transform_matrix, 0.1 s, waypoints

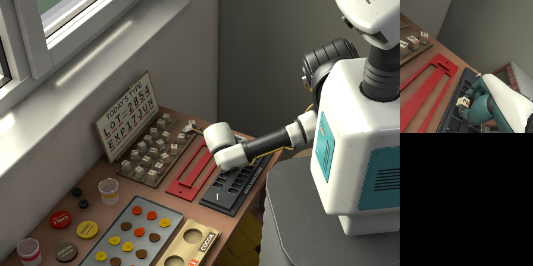R 155 -481 34, -1 0 -100, -60 -80 1, 7, tips 15 31 124, 16 60 126, 6 45 63, -10 43 56, -22 42 51. Base. Camera 376 746 1275, -8 -74 -67, -99 11 -1
matrix: 0.804 -0.595 -0.014 0.155 -0.595 -0.804 -0.002 -0.481 -0.010 0.010 -1.000 0.034; gripper: 0.007; thumb: 0.015 0.031 0.124; index: 0.016 0.060 0.126; middle: 0.006 0.045 0.063; ring: -0.010 0.043 0.056; little: -0.022 0.042 0.051
base: 0.000 0.000 0.000

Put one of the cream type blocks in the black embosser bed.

matrix: 0.804 -0.595 -0.014 0.155 -0.595 -0.804 -0.002 -0.482 -0.010 0.010 -1.000 0.037; gripper: 0.011; thumb: 0.015 0.027 0.124; index: 0.016 0.064 0.126; ring: -0.011 0.043 0.056; little: -0.021 0.041 0.051
